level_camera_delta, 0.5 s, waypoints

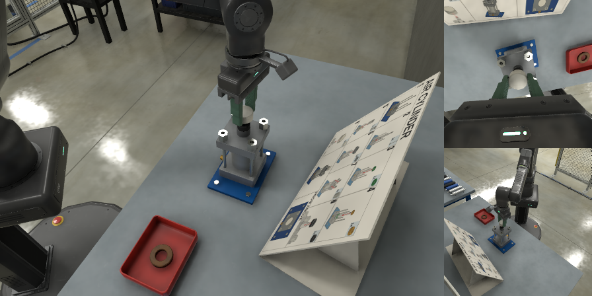R 26 458 493, 0 100 0, -57 0 -82, 39. Base. Camera 660, -3 76 65, 100 4 0

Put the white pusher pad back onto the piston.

R500495500500500500489 B500500500
